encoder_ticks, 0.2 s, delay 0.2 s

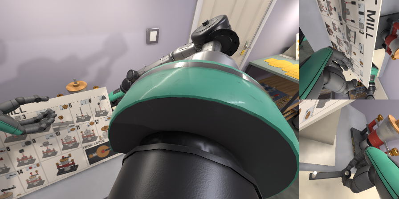R joints 44 108 -79 102 139 -24 -60, 335 -524 76, -1 0 -100, 95 32 -1, 9, tips 15 30 124, 15 62 125, 6 45 62, -10 43 56, -22 42 51. L joints 82 -4 -75 66 103 -68 140, 419 -287 283, -27 -95 -17, 1 -18 98, 30, tips 15 -24 124, 21 -69 126, 4 -69 125, -12 -70 122, -28 -72 109. Torso joints 335. Base. Head -73 38. Camera 44 -83 564, 20 -76 -62, -96 -29 4
2545,3278,1151,3207,3624,1774,1371,9,15,30,124,15,62,125,6,45,62,-10,43,56,-22,42,51,2980,2001,1197,2801,3223,1275,3641,30,15,-24,124,21,-69,126,4,-69,125,-12,-70,122,-28,-72,109,335,0,0,2048,1214,2478

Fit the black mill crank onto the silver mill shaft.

2390,3332,1407,3225,3523,1743,1672,0,17,51,116,19,40,116,6,45,62,-11,43,55,-21,42,51,2982,2001,1197,2801,3223,1274,3642,30,15,-24,124,21,-68,125,4,-69,125,-12,-70,122,-27,-72,109,334,0,0,2048,1215,2479
